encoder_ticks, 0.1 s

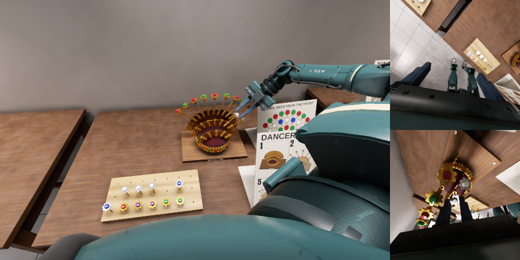R joints 90 90 -111 80 -45 62 -133, 409 -502 210, 32 53 -79, -89 -12 -44, 21. L joints 123 41 -98 92 -65 103 -128, 450 201 484, 0 0 -100, 0 -100 0, 110. Torso joints 458. Base. Head -36 46. Camera 95 -47 637, 57 -41 -72, -58 -81 0
3075,3071,788,2955,1532,2753,538,21,3448,2519,938,3097,1313,3224,594,110,458,0,0,2048,1642,2568

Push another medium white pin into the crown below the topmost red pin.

3087,3105,815,3052,1460,2745,612,21,3447,2519,938,3097,1313,3224,593,110,458,0,0,2048,1644,2567
